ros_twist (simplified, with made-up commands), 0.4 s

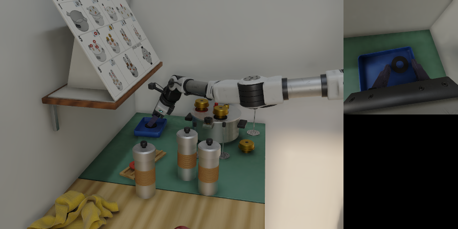R 1032 -181 38, 58 -14 -80, 10 -97 24, 57. Base. Camera 466 1092 633, 33 -86 -38, -94 -35 -1

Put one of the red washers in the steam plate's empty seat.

twist: {linear: {x: -0.124, y: 0.097, z: 0.107}, angular: {x: 0.16, y: 0.13, z: -0.16}}
gripper: {position: 0.062}
cmd_vel: {linear: {x: 0.000, y: 0.000}, angular: {z: 0.000}}
